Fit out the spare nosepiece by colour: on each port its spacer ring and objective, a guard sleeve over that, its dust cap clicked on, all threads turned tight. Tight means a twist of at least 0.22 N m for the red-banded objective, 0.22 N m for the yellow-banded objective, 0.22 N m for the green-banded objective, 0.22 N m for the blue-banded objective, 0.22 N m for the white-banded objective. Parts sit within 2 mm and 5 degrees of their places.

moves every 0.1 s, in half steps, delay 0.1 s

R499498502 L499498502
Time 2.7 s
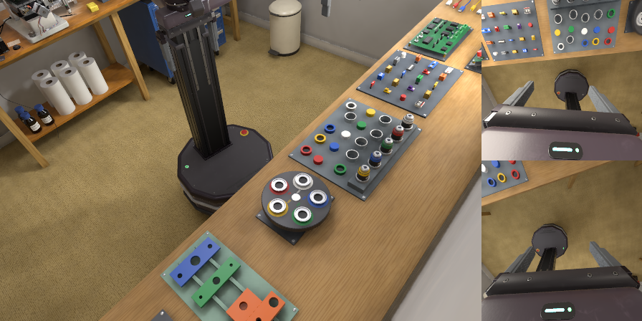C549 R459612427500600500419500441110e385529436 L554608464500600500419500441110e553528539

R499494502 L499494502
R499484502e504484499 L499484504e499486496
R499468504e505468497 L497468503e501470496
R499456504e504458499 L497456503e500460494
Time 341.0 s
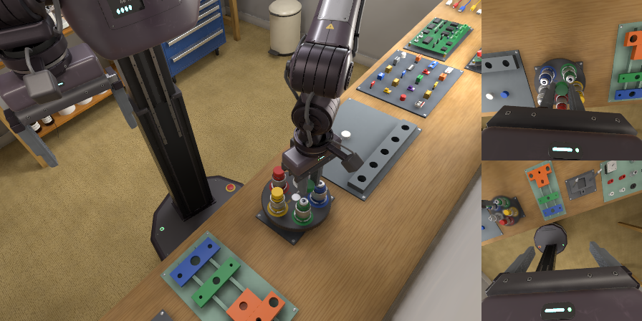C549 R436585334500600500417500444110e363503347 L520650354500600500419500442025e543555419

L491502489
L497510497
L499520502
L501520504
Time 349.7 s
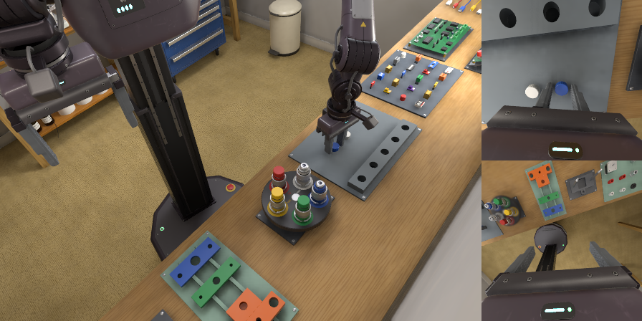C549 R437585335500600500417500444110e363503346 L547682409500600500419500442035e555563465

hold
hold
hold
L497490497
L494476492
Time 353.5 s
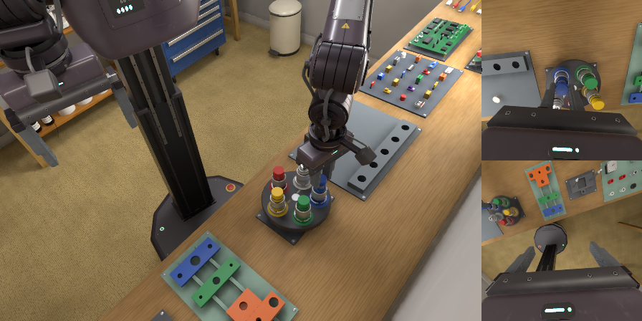C549 R437585334500600500417500444110e363503347 L528655361500600500419500442024e548556427

L497512503
L499514502
L499512502
L499512502
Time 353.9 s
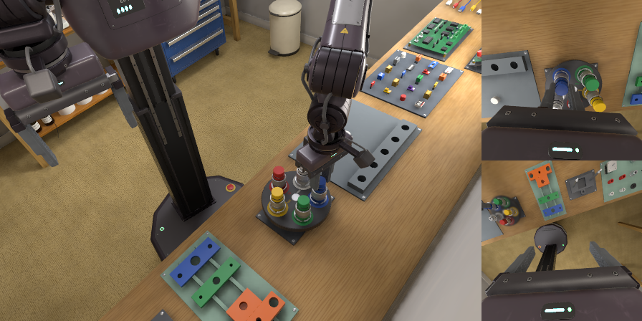C549 R436585335500600500417500444110e363503347 L528657361500600500419500442024e547557427

L499508502
L499510504
L499512504
L499516504
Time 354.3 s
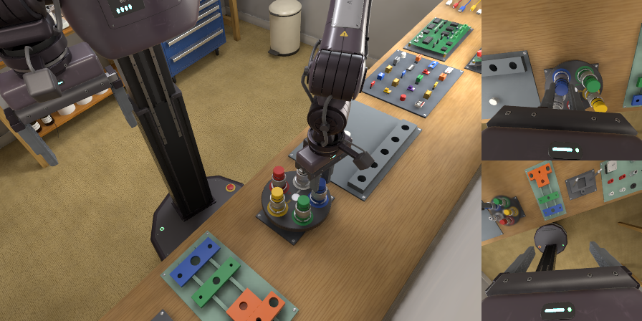C549 R436585335500600500417500444110e363503347 L528658361500600499419500442024e547558426

L499518504
L499518504
L499520504
hold
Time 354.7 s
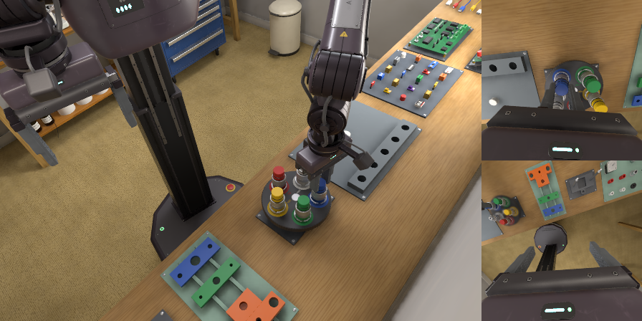C549 R436585335500600500417500444110e363503346 L528658361500600499419500442024e547558426

hold
hold
L499510504
L499504504
L497500503
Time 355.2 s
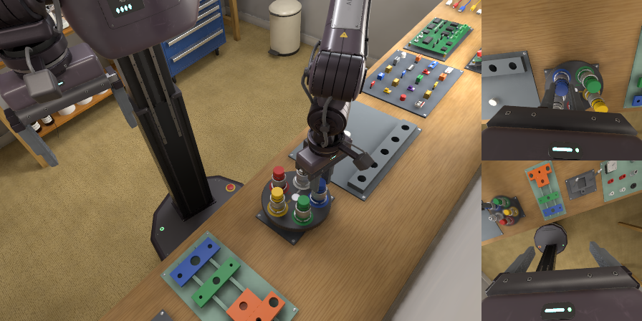C549 R436585335500600500417500445110e363503346 L528659361500600500419500442024e547559426

L497496503500500500511
hold
hold
hold
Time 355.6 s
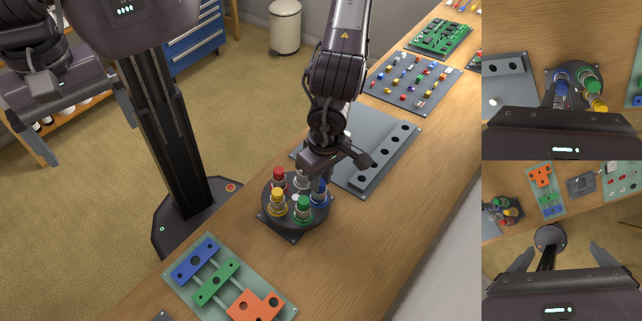C549 R437585334500600500417500444110e363503347 L528658361500600500419500442024e547559426

hold
hold
hold
hold
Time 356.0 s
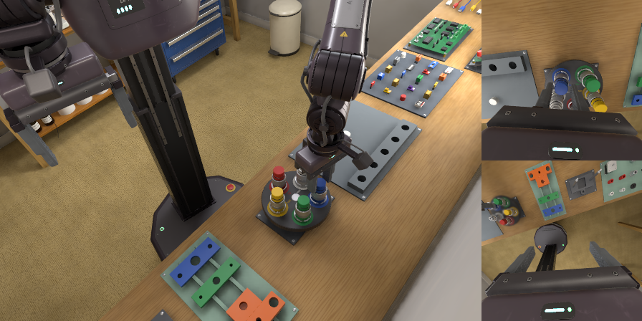C549 R436585335500600500417500444110e363503347 L528658362500600500419500442035e547558427

hold
L501486502
L501474504
L505466514
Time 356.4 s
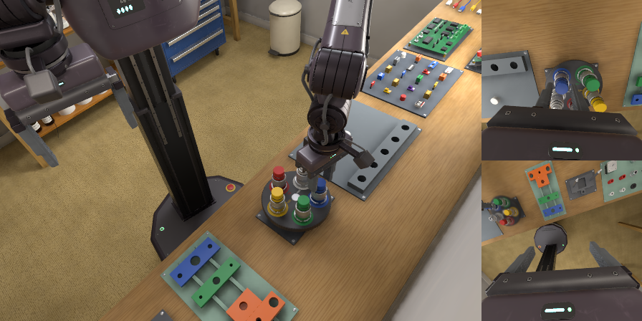C549 R437585334500600500417500444110e363503347 L528656361500600500419500442035e547558427

L511466528
L524476550e520482541
L533492569e523488558
L539500583e525492575
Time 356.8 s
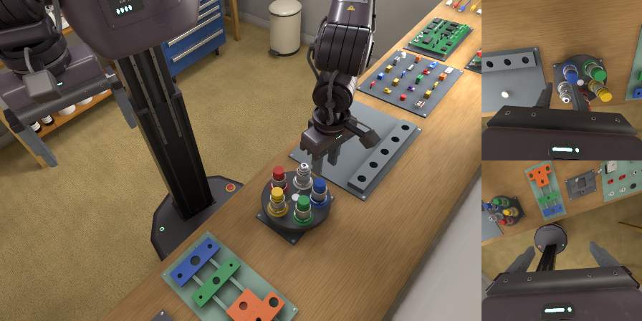C549 R436585334500600500417500444110e363503347 L532650369500600500419500442035e551554434

L543500593
L544498595
L545498593
L543500593
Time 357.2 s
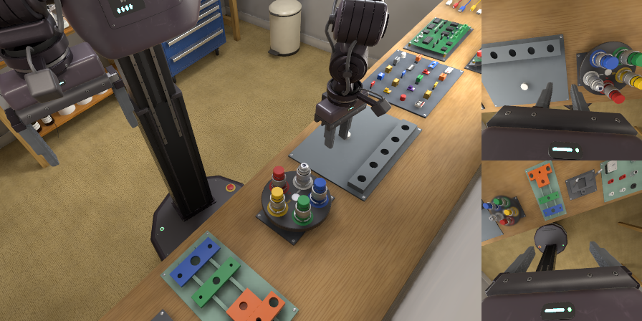C549 R437585335500600500417500444110e363503347 L542650390500600499419500442035e556553454

L542500590
L539500583
L535500576
L528508564
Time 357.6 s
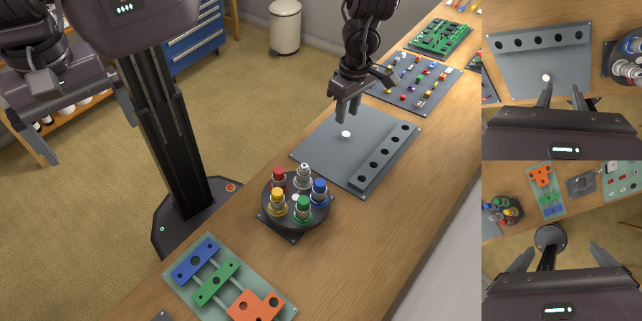C549 R437585335500600500417500444110e363503346 L551651409500600499419500442035e555552475

L521522551
L515544535
L510562524
L505570514e507510475
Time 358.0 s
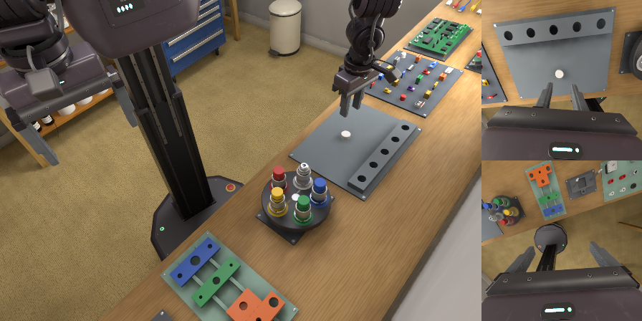C549 R437585335500600500417500444110e363503346 L556658419500600500419500442035e553553485

L500570506
L500556500
L497542503
L498524501
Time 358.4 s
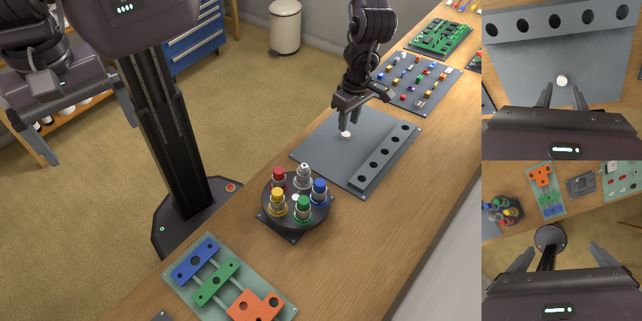C549 R437585335500600500417500444110e363503346 L557673420500600500418500442035e554556479

L496510501
hold
L498498499
hold
hold
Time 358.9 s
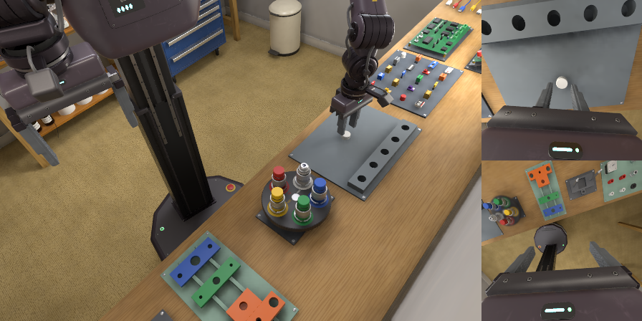C549 R437585335500600500417500444110e363503346 L557675420500600500419500442035e554558478

hold
hold
hold
L496498501
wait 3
L498518501
L498534501
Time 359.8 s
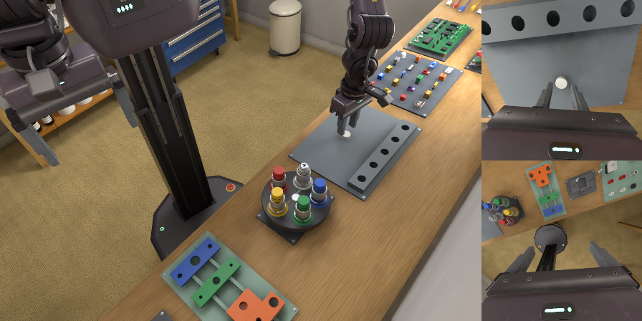C549 R437585335500600500417500444110e363503346 L557675420500600500419500442035e554558478

L498530499
L498520499
L498510501
hold
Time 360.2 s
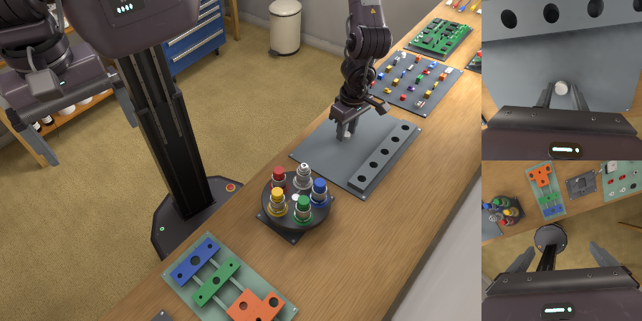C549 R437585335500600500417500444110e363503346 L557682420500600500419500442035e554560475

hold
L498496501500500500464
hold
hold
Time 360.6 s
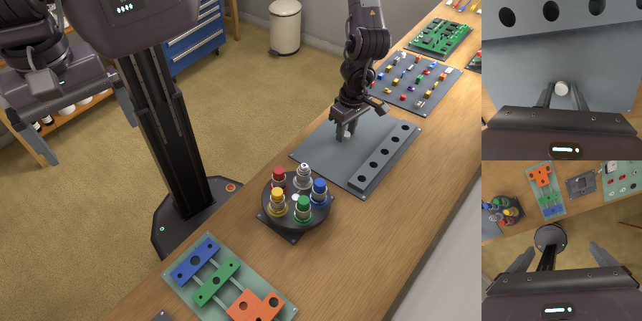C549 R437585335500600500417500444110e363503346 L557682420500600500419500442035e554560474

hold
hold
hold
hold
